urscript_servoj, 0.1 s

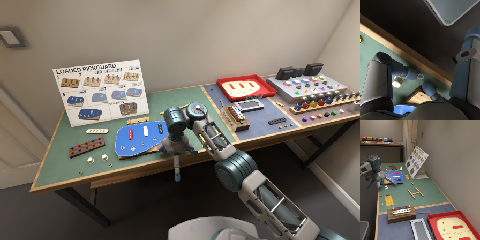R joints 101 -133 78 3 -73 95 13, 446 159 -9, 17 0 -99, -3 100 0, 20, tips 0 -20 127, 124 0 138, 0 20 127, -124 0 138. Torso joints 441. Base. Head -3 44. Camera 22 159 617, 72 -3 -69, -5 -100 0
servoj([1.7579, -2.3221, 1.3534, 0.0472, -1.2731, 1.6603, 0.2252])
rq_move(223)
set_thumb([0.000, -0.020, 0.127])
set_index([0.124, 0.000, 0.138])
set_middle([0.000, 0.020, 0.127])
set_ring([-0.124, 0.000, 0.138])
set_torso([0.441])
set_base([0.000, 0.000, 0.0000])
set_head([-0.0463, 0.7674])

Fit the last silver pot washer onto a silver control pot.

servoj([1.7125, -2.2854, 1.3674, 0.0349, -1.3688, 1.6640, 0.3286])
rq_move(222)
set_thumb([0.000, -0.019, 0.127])
set_index([0.123, 0.000, 0.139])
set_torso([0.442])
set_head([-0.0452, 0.7676])
